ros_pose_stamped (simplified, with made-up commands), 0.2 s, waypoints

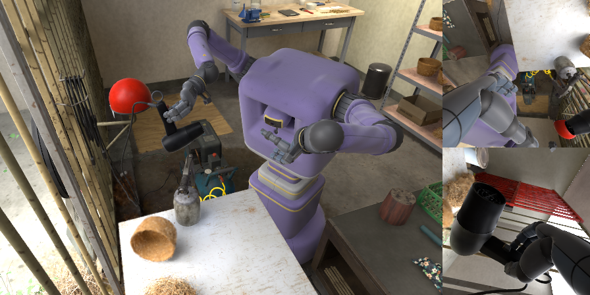R 686 -88 437, 81 -39 -43, 51 83 23, 22, tips 17 20 105, 26 58 106, 7 58 106. L 574 217 426, -3 -99 -17, 44 -16 88, 83, tips 17 11 104, 26 -91 107, 7 -91 107. Camera 1132 566 923, -56 -54 -62, -70 72 0
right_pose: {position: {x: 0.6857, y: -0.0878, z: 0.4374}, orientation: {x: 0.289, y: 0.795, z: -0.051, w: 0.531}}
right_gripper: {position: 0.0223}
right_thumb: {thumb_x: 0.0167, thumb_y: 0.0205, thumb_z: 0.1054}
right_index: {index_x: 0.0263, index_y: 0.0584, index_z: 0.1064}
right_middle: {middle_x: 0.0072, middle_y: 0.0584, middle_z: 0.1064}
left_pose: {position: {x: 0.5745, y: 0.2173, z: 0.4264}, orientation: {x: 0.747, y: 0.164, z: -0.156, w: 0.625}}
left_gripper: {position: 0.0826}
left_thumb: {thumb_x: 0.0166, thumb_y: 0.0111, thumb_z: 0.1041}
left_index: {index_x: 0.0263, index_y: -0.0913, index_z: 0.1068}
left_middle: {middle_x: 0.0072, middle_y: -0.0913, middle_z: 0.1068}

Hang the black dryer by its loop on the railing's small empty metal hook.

right_pose: {position: {x: 0.7209, y: -0.1793, z: 0.4267}, orientation: {x: 0.311, y: 0.760, z: -0.140, w: 0.554}}
right_gripper: {position: 0.0080}
right_thumb: {thumb_x: 0.0191, thumb_y: 0.0484, thumb_z: 0.0953}
right_index: {index_x: 0.0263, index_y: 0.0387, index_z: 0.0984}
right_middle: {middle_x: 0.0072, middle_y: 0.0477, middle_z: 0.1024}
left_pose: {position: {x: 0.5743, y: 0.2169, z: 0.4263}, orientation: {x: 0.747, y: 0.164, z: -0.157, w: 0.624}}
left_thumb: {thumb_x: 0.0167, thumb_y: 0.0099, thumb_z: 0.1047}
left_index: {index_x: 0.0263, index_y: -0.0906, index_z: 0.1067}
left_middle: {middle_x: 0.0072, middle_y: -0.0906, middle_z: 0.1067}
